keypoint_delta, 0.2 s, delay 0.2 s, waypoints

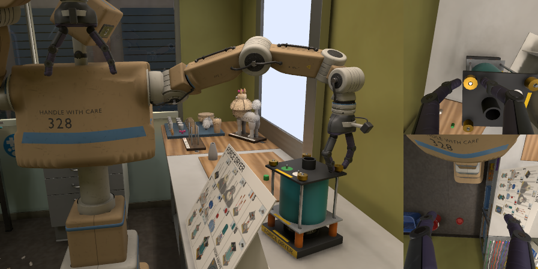R -286 52 823, 0 100 0, 99 0 17, 126, tips 0 -74 146, 0 74 147. L 373 332 896, 0 100 0, -86 0 -50, 35, tips 0 26 146, 0 -26 146. Base. Camera 576, 0 26 97, 100 2 0

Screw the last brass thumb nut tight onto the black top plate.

R500500499500500502500500501 L500500500540500468461499531t500501500i500499500 B501500500
